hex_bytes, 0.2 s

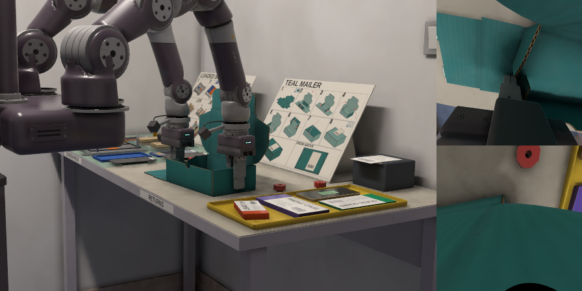R 49 326 1493, 2 100 -2, 60 -3 -80, 14. L -110 329 1648, -1 100 -1, 60 0 -80, 0. Base. Camera 352, 0 15 99, 100 -1 0

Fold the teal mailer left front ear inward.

7FB80080381D803800F6183670F62F724808804F1F800800800
